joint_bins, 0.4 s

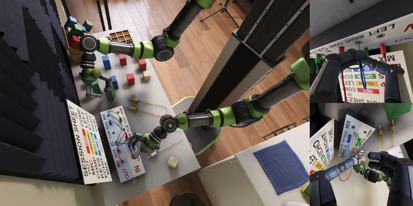R joints 24 19 90 53 -88 161, 577 -272 976, -10 60 -79, -96 -27 -8, 28, tips 0 -23 129, 12 22 131, -12 22 131. L joints -30 2 86 -58 -43 -60, 610 -16 859, 63 -41 -66, 66 73 18, 0, tips 0 7 127, 12 2 128, -12 -14 132. Torso joints 673. Base. Camera 679 177 1747, -32 -32 -89, -80 60 7

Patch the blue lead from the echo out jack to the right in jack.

128 128 128 128 128 128 57 128 128 128 128 128 128 128 128 128 129 129 119 122 132 137 0 128 124 125 128 131 125 128 131 125 128 128 128 128
